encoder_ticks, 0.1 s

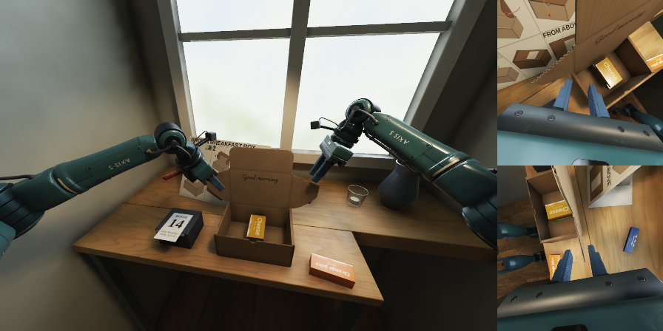R joints 90 22 -66 55 -84 96 -55, 599 -114 1162, 0 40 -92, 100 0 0, 30. L joints 83 53 -70 102 -96 74 3, 543 191 1131, 41 -33 -85, -71 -71 -6, 30. Torso joints 472. Base. Camera 119 15 1429, 87 15 -46, 17 -99 0
3074,2296,1297,2676,1091,3145,1428,30,2997,2649,1248,3211,957,2885,2079,30,472,0,0,2048

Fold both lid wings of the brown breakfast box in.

3074,2296,1297,2676,1091,3145,1428,30,3009,2653,1267,3139,1043,2929,1898,30,472,0,0,2048
